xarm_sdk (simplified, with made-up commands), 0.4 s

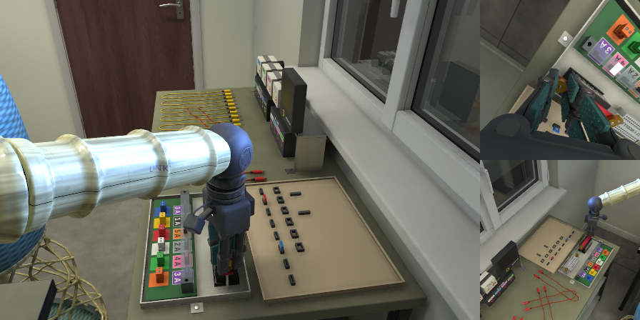R 687 -91 91, 0 0 -100, -63 77 0, 16. Base. Camera 804 -604 620, -15 84 -51, 98 18 0
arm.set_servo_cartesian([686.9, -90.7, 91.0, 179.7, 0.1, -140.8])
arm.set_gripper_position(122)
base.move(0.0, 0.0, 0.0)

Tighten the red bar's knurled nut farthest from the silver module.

arm.set_servo_cartesian([687.2, -91.0, 90.8, 179.9, 0.0, -169.8])
arm.set_gripper_position(1)
base.move(0.1, 0.0, 0.0)
